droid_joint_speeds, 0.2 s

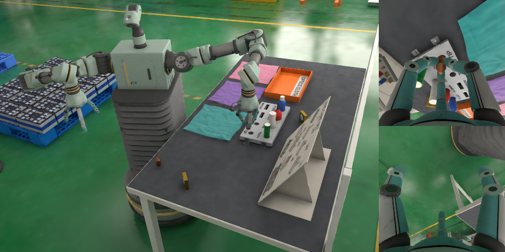R joints 98 44 -75 119 -124 133 119, 407 -196 166, 0 0 -100, 0 100 0, 142, tips 0 -82 147, 71 41 147, -71 41 147. L joints 26 107 -32 111 -106 96 -126, 300 546 95, 0 0 -100, -31 -95 0, 16, tips 0 13 146, 14 -8 146, -15 -11 147. Torso joints 252. Base. Camera 1561 570 990, -79 -19 -58, -17 98 -9

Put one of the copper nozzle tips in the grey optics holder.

[0.00, 0.00, 0.00, 0.00, 0.00, 0.00, 0.00, 0.00, 0.000, 0.000, 0.000, 0.000, 0.000, 0.000, 0.000, 0.000, 0.000, 0.10, 0.04, -0.31, 0.03, 0.03, -0.25, 0.04, 0.99, 0.000, 0.000, 0.000, 0.000, 0.000, 0.000, 0.000, 0.000, 0.000, 0.000, 0.000, 0.000, 0.00]
